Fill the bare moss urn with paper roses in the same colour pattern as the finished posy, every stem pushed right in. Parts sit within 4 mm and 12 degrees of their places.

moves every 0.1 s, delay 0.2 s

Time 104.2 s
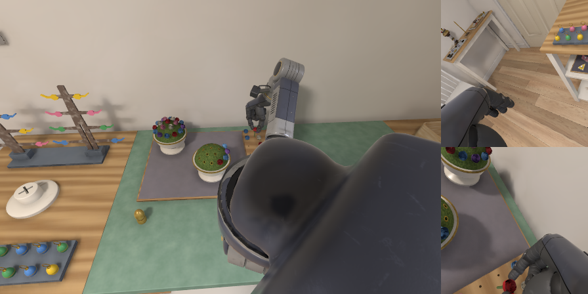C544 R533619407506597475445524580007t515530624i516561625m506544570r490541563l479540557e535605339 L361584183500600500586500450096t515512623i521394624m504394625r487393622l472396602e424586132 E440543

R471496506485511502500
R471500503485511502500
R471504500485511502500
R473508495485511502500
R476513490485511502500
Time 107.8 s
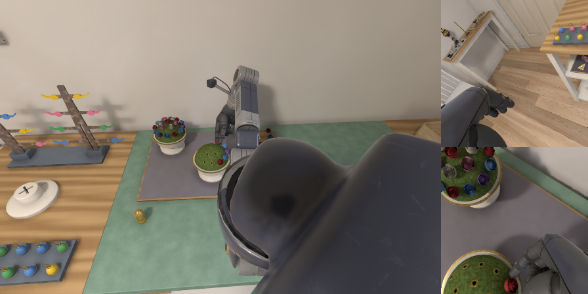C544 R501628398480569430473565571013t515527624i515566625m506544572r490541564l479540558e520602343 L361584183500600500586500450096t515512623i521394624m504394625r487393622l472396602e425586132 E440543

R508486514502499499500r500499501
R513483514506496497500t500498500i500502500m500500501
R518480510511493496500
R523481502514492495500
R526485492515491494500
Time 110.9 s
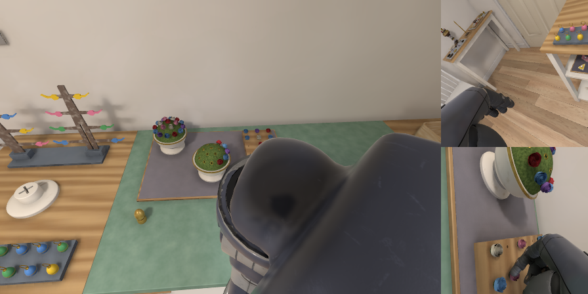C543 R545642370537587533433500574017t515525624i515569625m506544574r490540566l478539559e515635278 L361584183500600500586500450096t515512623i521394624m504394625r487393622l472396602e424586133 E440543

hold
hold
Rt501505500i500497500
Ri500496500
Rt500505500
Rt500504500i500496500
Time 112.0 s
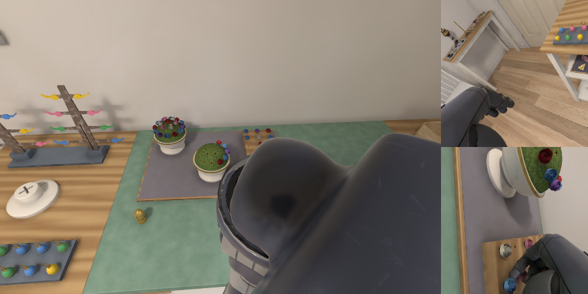C543 R545646370537587534433500574008t515531625i515564625m506544574r490540566l478539559e514635277 L361584183500600500586500450096t515512623i521394624m504394625r487393622l472396602e424586133 E440543

R501485500m500500498r500500498l500500498
R501481500
R497474505497499500500
R491470512493499500500
R480472524488500500500
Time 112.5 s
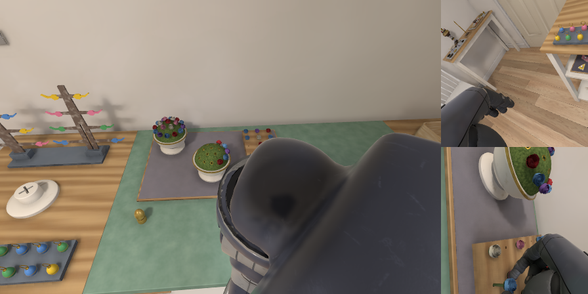C543 R545639370537586534433500574007t515531624i515563625m507544571r490540563l479540557e516635280 L361584183500600500586500450096t515512623i521394624m504394625r487393622l472396602e424586133 E440543

R470476533483500500500
R465479538481500499500
R464481539482500499500
R463482538482500499500
R462483537482500499500
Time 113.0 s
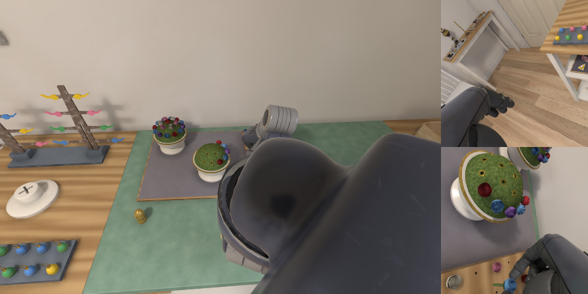C543 R533626382538592512432519571007t515531624i515563625m507544571r490540563l479540557e527629310 L361584183500600500586500450096t515512623i521394624m504394625r487393622l472396602e424586133 E440543

R461486537483500500500
R460488536483500500500
R462491531484500500500
R464495527486500500500
R466501519487500500500
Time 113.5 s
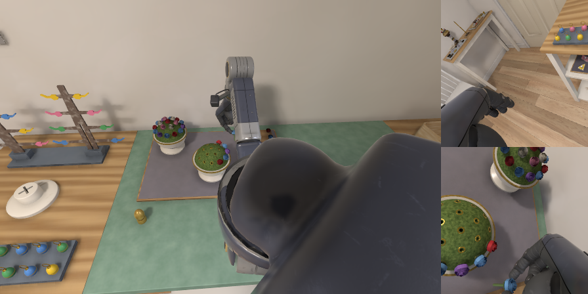C544 R512618402539590480433543561007t515531624i515563625m507544571r490540563l479540557e522606340 L361584183500600500586500450096t515512623i521394624m504394625r487393622l472396602e425586132 E440543

R467510507486500500500
R474517496487500500500
R487517488492499500500
R498512488497500500500
R501506493499500500500
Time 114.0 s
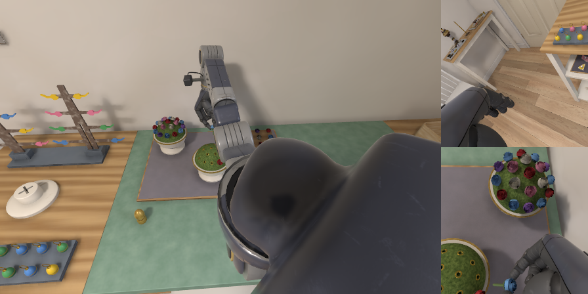C544 R494620408541580456434559546007t515532624i515563625m507544571r490540563l479540557e510587351 L361584183500600500586500450096t515512623i521394624m504394625r487393622l472396602e425586132 E440543

hold
R501500499
hold
hold
R501501497
R500502495
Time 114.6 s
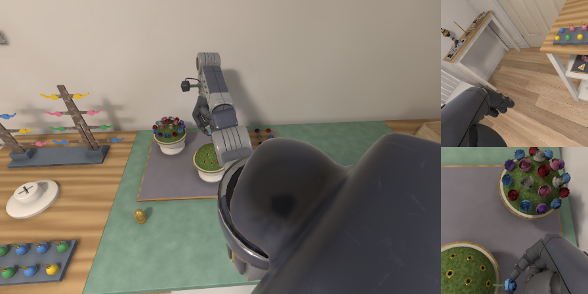C544 R493623405541578453434561544007t515532624i515563625m507544571r490540563l479540557e510590350 L361584183500600500586500450096t515512623i521394624m504394625r487393622l472396602e425586132 E440543

R500504493
R501505492
R501506490
R501506490
R502506491
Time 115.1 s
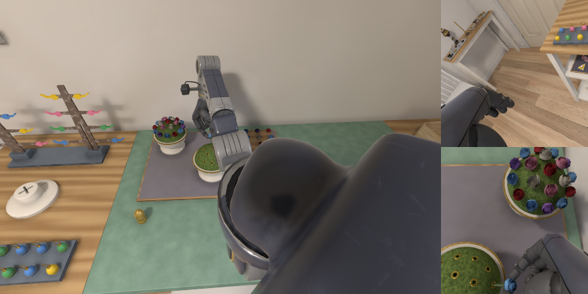C544 R493625402541578453434561544007t515532624i515563625m507544571r490540563l479540557e510594348 L361584183500600500586500450096t515512623i521394624m504394625r487393622l472396602e425586132 E440543

R502504493
hold
hold
hold
Rt500501500i500499500
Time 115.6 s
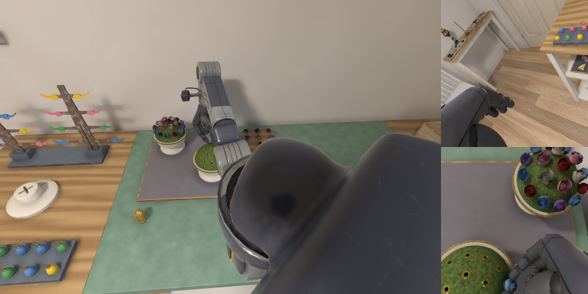C544 R493628399541579454434561544007t515532624i515562625m507544571r490540563l479540557e511599345 L361584183500600500586500450096t515512623i521394624m504394625r487393622l472396602e425586132 E440543

Rt501500500i500499500
Rt500498500i500502500
Rt500497500i500503500
Rt500497500i500504500
Rt500497500m500500501r500500501l500500501
Rt500497500i500503500m500500502r500500502l500500502
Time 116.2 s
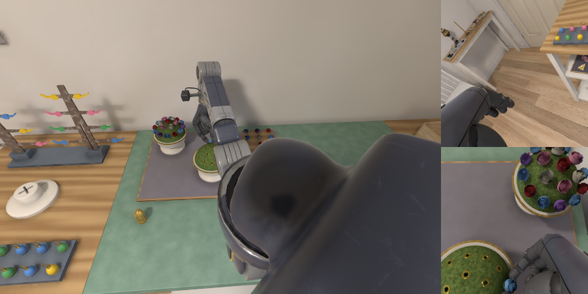C544 R493628399541578453434561544009t515530624i515564625m507544571r490540563l479540557e511599345 L361584183500600500586500450096t515512623i521394624m504394625r487393622l472396602e425586132 E440543

hold
R500498501t500498500m500500502r500500502
R500495505l500500501
R501491510501500501500m500500501r500500501
R503488515r500500501
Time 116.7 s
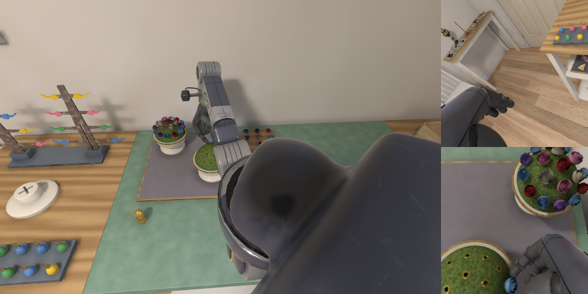C544 R493628399541578453434561544015t515526624i516568625m507544573r490540565l478540558e511598345 L361584183500600500586500450096t515512623i521394624m504394625r487393622l472396602e425586132 E440543

R513489516505499502500t500498500i500502500
R530494514511499503500
R544500510515498504500e530521490
R550503507516498505500m500500501
R551505505517498506500
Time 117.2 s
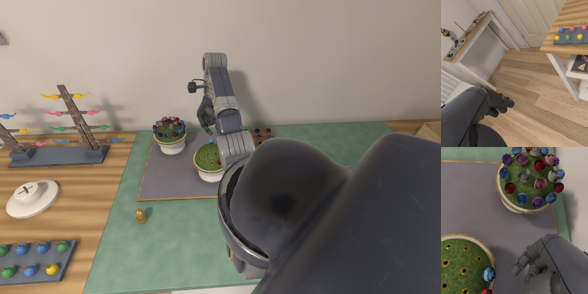C544 R499623406539583460432555548017t515524624i516569625m507544574r490540566l478540559e514594348 L361584183500600500586500450096t515512623i521394624m504394625r487393622l472396602e425586132 E440543

R551507505517498505500
R551509504517497505500
R551510503516497505500
R550511502516498505500
R550512502517498505500
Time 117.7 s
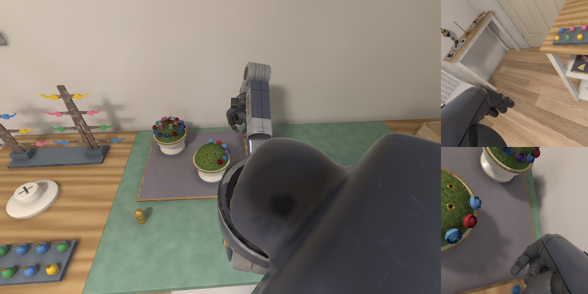C544 R526627411531594490425531559018t515524624i516570625m507544574r490540566l478540559e529608338 L361584183500600500586500450096t515512623i521394624m504394625r487393622l472396602e425586132 E440543

R548514502516498504500
R543516502515498504500
R532517501512498503500
R519516500507499502500
R508512500504500501500
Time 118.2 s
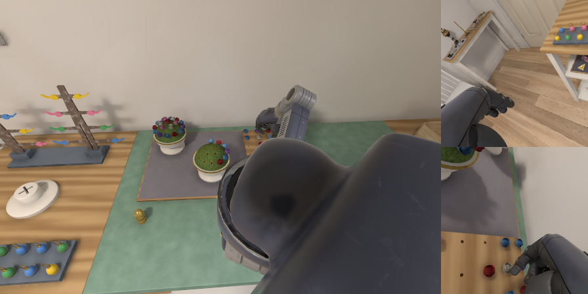C544 R551635414523595520421506561018t515524624i516570625m507544574r490540566l478540559e537616327 L361584183500600500586500450096t515512623i521394624m504394625r487393622l472396602e424586132 E440543

R503505499
R501501499500500500500
hold
hold
R500506499
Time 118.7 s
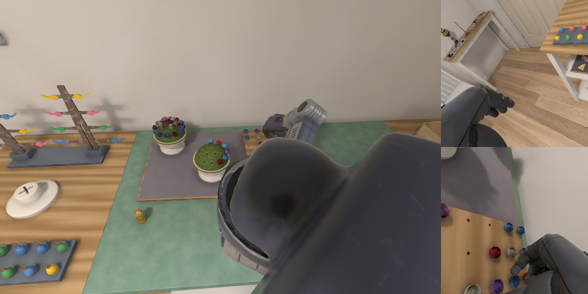C544 R556640414521594528421500561018t515524624i516570625m507544574r490540566l478540559e538618324 L361584183500600500586500450096t515512623i521394624m504394625r487393622l472396602e424586132 E440543

R500512499
R500513499
R501510499
R501506499
hold
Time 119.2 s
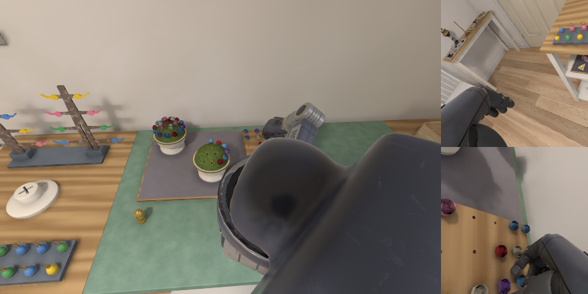C544 R556644414521594527421500561018t515524624i516570625m507544574r490540566l478540559e537619323 L361584183500600500586500450096t515512623i521394624m504394625r487393622l472396602e424586132 E440543

hold
Rt500503500i499498500
Rt500504500i500491500
hold
Rt500503500i500496500
Rt500503500i500498500
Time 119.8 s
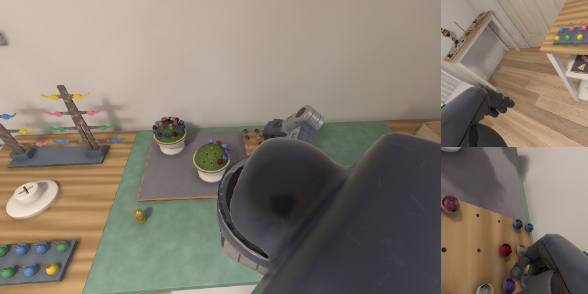C544 R556645414521594527421500561013t515527624i515566625m507544574r490540566l478540559e537620322 L361584183500600500586500450096t515512623i521394624m504394625r487393622l472396602e424586132 E440543

hold
Rt500503500
Rt500501500
Ri500498499m500500498r500500498l501500499
R500496500t500502499i500496499m500500497l501500498
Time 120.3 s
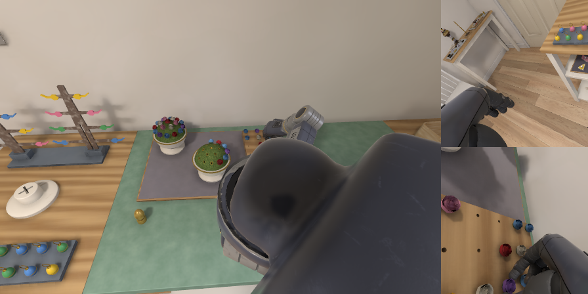C544 R556645414521594527421500561009t515529624i515563625m507544574r490540566l478540559e537620322 L361584183500600500586500450096t515512623i521394624m504394625r487393622l472396602e424586132 E440543

R500491500r500500497
R501484500i500498500m500500498
R500480499l500500499
R495474499498500499500m500500499
R488471500495500497500t500502500r500501499
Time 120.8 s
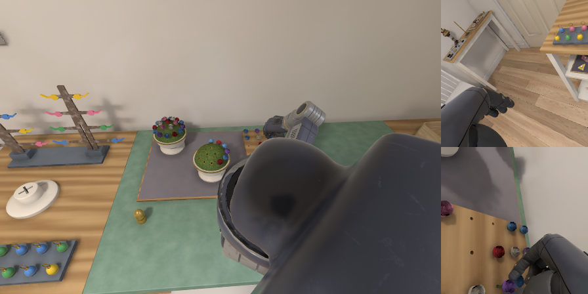C544 R556641414521594527421500561009t515529624i515561625m507544571r490540563l479540557e537619323 L361584183500600500586500450096t515512623i521394624m504394625r487393622l472396602e424586132 E440543

R473473501491500494500
R458479500488500492500
R451483500487500491500
R450485500486500492500
R450487499486500492500
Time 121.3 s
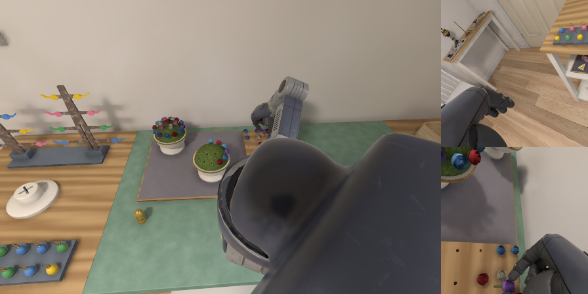C544 R545629414528595516421514560008t515530624i515561625m507544571r490541562l479540557e535614330 L361584183500600500586500450096t515512623i521394624m504394625r487393622l472396602e424586133 E440543

R450489498487500491500
R449490498487500491500
R449491497486500492500
R449492496486500492500t500502500i500497500
R449493495487500491500
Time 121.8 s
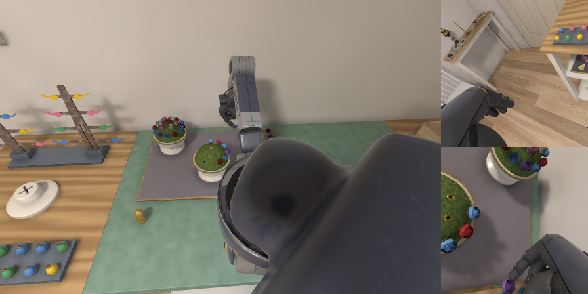C544 R515621413545589489427544552008t515530624i515561625m507544571r490541562l479540557e524604342 L361584183500600500586500450096t515512623i521394624m504394625r487393622l472396602e425586132 E440543

R450495493487500491500i500497499
R451498490487500492500t500504499i500496499
R458504486488500493500i500497499
R467509482489500493500
R484511483493500496500
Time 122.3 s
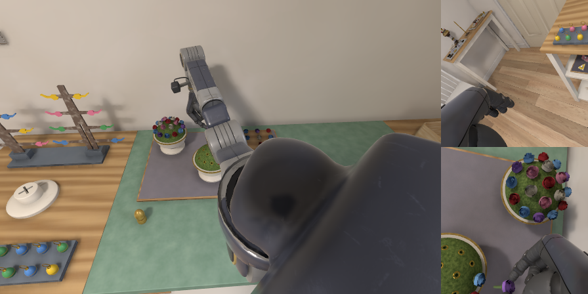C544 R491619409558576470435565539008t515530624i515560625m507544571r490541562l479540557e506587350 L361584183500600500586500450096t515512623i521394624m504394625r487393622l472396602e425586132 E440543

R499511486496500498500
R505507492
R503502497t501503500
hold
hold
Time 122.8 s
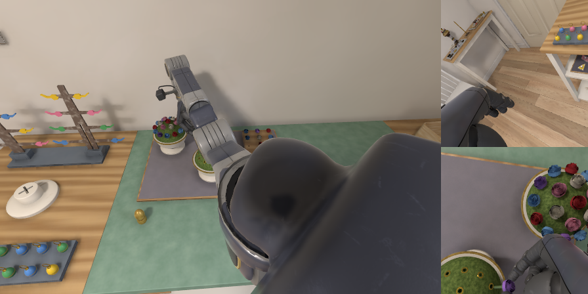C544 R483623401563567461440574531007t515531624i515560626m507544571r490541562l479540557e499586349 L361584183500600500586500450096t515512623i521394624m504394625r487393622l472396602e425586132 E440543

R501501499
R502503498t500502499r500500501
R503504495i500498499l500500501
R505505493m499500501
R506506492t500502500r500500501
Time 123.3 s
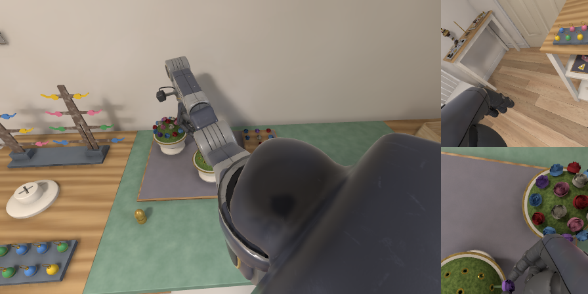C544 R483624401563567461440574531007t515531625i515560626m507544571r490541562l479540557e500587349 L361584183500600500586500450096t515512623i521394624m504394625r487393622l472396602e425586132 E440543

R507506491t500503500i500497500
R506506492
R504505494t500504499m500500499r500500499l500500499
R502502497t500503499
Rt500502499i500498499
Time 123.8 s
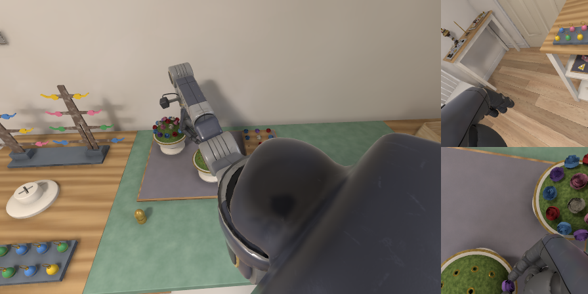C544 R485628397563567461440574531007t515531625i515560626m506544572r490541564l479540557e503594347 L361584183500600500586500450096t515512623i521394624m504394625r487393622l472396602e425586132 E440543

Rl501500500
Rt500501500m500499501r500500501l501500501
Ri500499500m500500501l500500501
Rt500501500m500500501
Rt500499500i500501500m500500499r500500499l499500499
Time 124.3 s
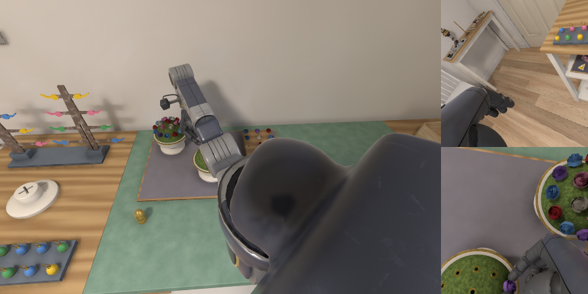C544 R486628396563567461440574531007t515530624i516560625m506544571r491541563l479540557e503595346 L361584183500600500586500450096t515512623i521394624m504394625r487393622l472396602e425586132 E440543

Rt500498500i500502500m500500499l500500499
Rt500497500i499504500
Rt500497500
Rt500498500i499505500r500500501l500500501
Rt500500499m500500502r500500502
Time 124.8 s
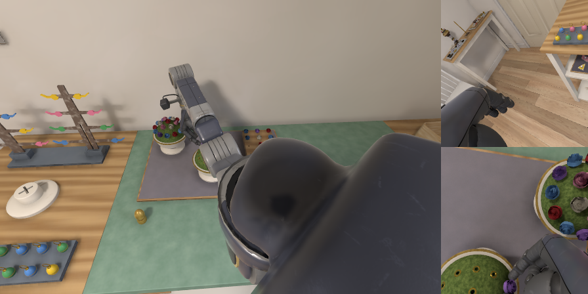C544 R486628397563567461440574531011t515528625i515563626m506544571r491541563l478540557e503595346 L361584183500600500586500450096t515512623i521394624m504394625r487393622l472396602e425586132 E440543

Rt500501500i500502500l500500502
Rr500500502
R501499500m500500501
R499496503m500500501l501500501
R497493506r499500501
R494489510501500501500
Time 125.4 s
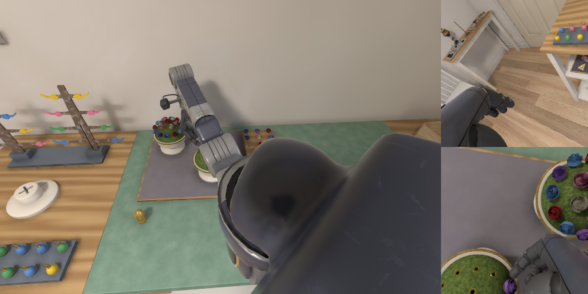C544 R486628397563567461440574531013t515527624i515566626m506544573r491541565l478540559e503595346 L361584183500600500586500450096t515512623i521394624m504394625r487393622l472396602e425586132 E440543

R494485514502501502500t500497500i500503500
R506484520506504506500
R520485523509507509500
R532489522511509511500
R537493519511509511500e531512500
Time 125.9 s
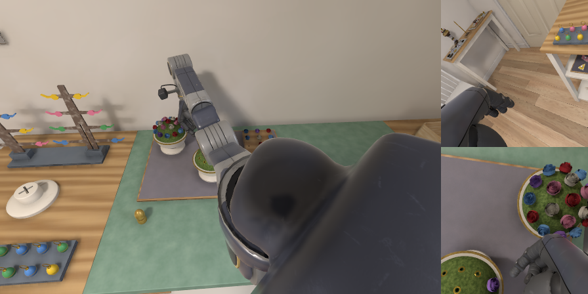C544 R484622404559571462438570535015t515526625i515568626m506544574r490541566l479540559e502587350 L361584183500600500586500450096t515512623i521394624m504394625r487393622l472396602e425586132 E440543

R539497516511508510500
R539499515511508510500
R539503513511509511500
R539505512511509511500
R539508512511508510500
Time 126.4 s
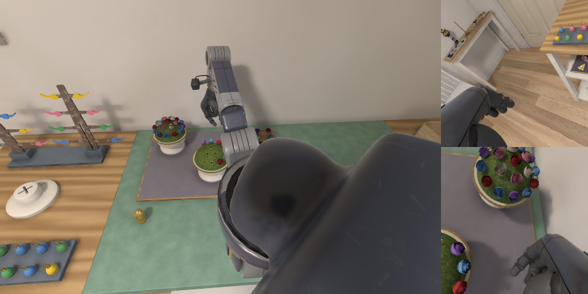C544 R502619414538588471434548558017t515525625i515569626m506544574r490541566l479540559e516592349 L361584183500600500586500450096t515512623i521394624m504394625r487393622l472396602e425586132 E440543

R539510511511508510500
R537515510511508510500
R534519508511508510500
R528524506510508510500
R522528504510508510500
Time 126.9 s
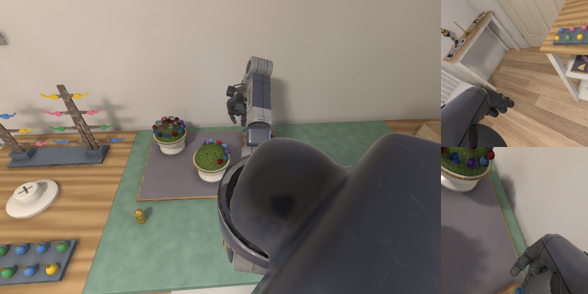C544 R522625422516598486438521576017t515525625i515569626m506544574r490541566l479540559e527602343 L361584183500600500586500450096t515512623i521394624m504394625r487393622l472396602e424586132 E440543

R513525501508506507500
R505519499504504504500
R501510499
R500503500501500500500
hold
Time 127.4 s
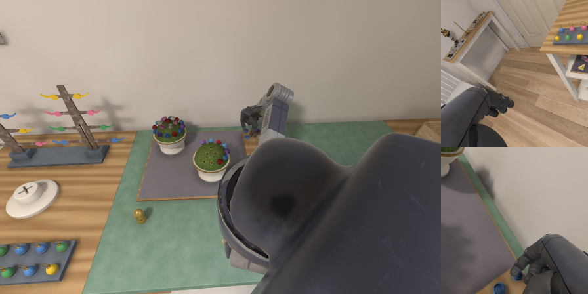C544 R531637424501600499446501584017t515525625i515569626m506544574r490541566l479540559e529612334 L361584183500600500586500450096t515512623i521394624m504394625r487393622l472396602e424586132 E440543

hold
hold
hold
R500499499
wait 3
R501506499
R501512499
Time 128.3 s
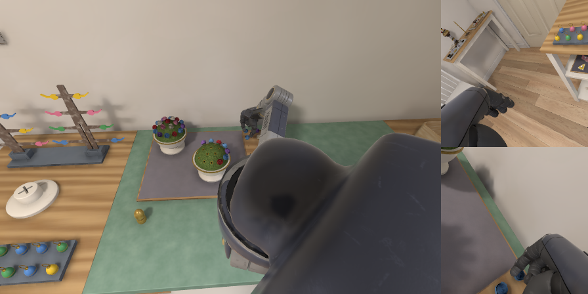C544 R531639424500600500446500584017t515525625i515569626m506544574r490541566l479540559e529612334 L361584183500600500586500450096t515512623i521394624m504394625r487393622l472396602e424586132 E440543

R501514499
R501511499
R500506499
hold
hold
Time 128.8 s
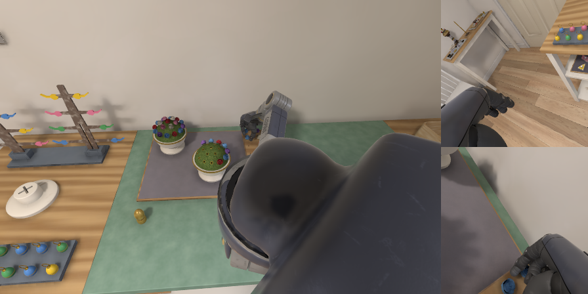C544 R531644424500600500446500584017t515525625i515569626m506544574r490541566l479540559e529613333 L361584183500600500586500450096t515512623i521394624m504394625r487393622l472396602e424586132 E440543

R501499499t500506500i500494500
Ri500493500
Rt500506500i500493500
Rt500503499i500496499
Rt500503499i500496499m500500498r500500498l500500499
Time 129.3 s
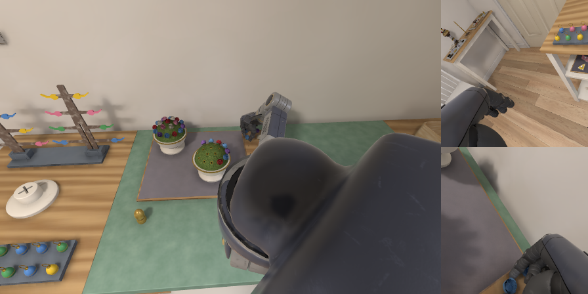C544 R531645424500600500446500584010t515529625i515564626m506544574r490541566l479540559e529614332 L361584183500600500586500450096t515512623i521394624m504394625r487393622l472396602e424586132 E440543

R501495500t501505499i501495499l500500498
R501490500m500500497r500500497
R501484499t500504499
R499480499l501500499
R494474498498500498500i500497499
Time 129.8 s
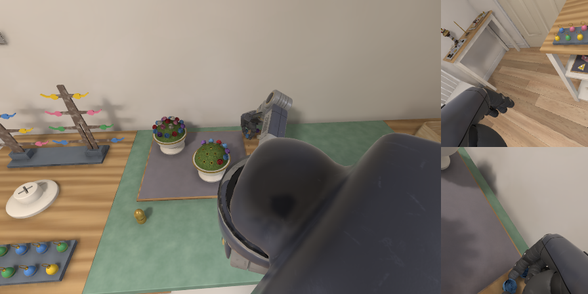C544 R531642424500600500446500584008t515531624i516562626m506544572r490541563l478540558e529613333 L361584183500600500586500450096t515512623i521394624m504394625r487393622l472396602e424586132 E440543

R485469496497500494500t500503500
R470471492495500489500
R456476488492500486500
R450480485491500484500
R449482485491500483500i500498499
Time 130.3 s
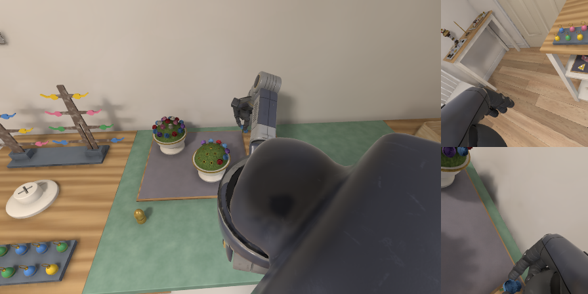C544 R522628422512599494447511584007t515531625i516561626m506544571r490540563l479540557e527610337 L361584183500600500586500450096t515512623i521394624m504394625r487393622l472396602e424586132 E440543

R449484484492500483500t500502499
R449485483492500484500i500499499m500499501r500500501l500500501
R449487481491500484500i500499500
R450489480491500484500t500503499i500498500
R451492477492500484500m500500499
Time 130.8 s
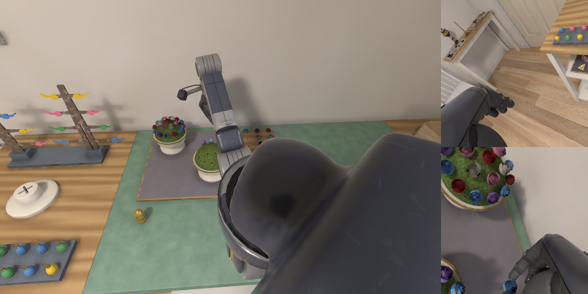C544 R498620414539590480454537581007t515531624i515561625m506544571r490540563l479540557e513603343 L361584183500600500586500450096t515512623i521394624m504394625r487393622l472396602e425586132 E440543

R454497474492500484500i501497499r500500499l500500499
R468507471492500485500t501503500
R485516471493500486500m500500499
R500518478495500491500
R509514487497500495500e492515487
